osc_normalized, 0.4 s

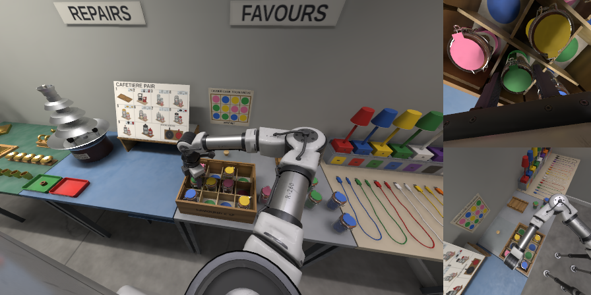R 594 263 847, 0 0 -100, -58 -82 0, 54. Base. Camera 249 26 1413, 70 23 -67, 31 -95 0

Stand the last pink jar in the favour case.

[0.013, -0.103, 0.336, 0.001, 0.000, 0.043, 0.03, 0.000, 0.000, 0.000]
